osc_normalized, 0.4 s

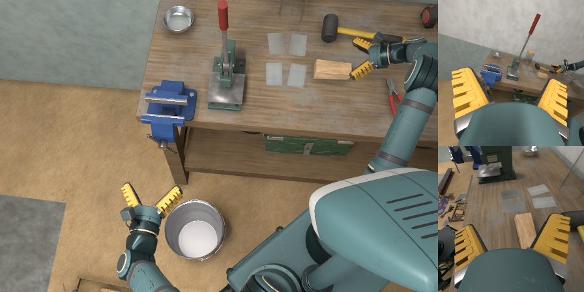R 454 -576 157, 68 56 -47, 66 -74 8, 87. L 429 213 372, 69 -72 -7, -70 -70 13, 87. Camera 50 280 1366, 33 -24 -91, -63 -78 -3

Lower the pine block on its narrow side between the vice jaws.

[0.073, -0.291, -0.372, -0.142, 0.149, 0.064, -1.00, 0.000, 0.000, 0.000, 0.000, 0.000, 0.000, -1.00]
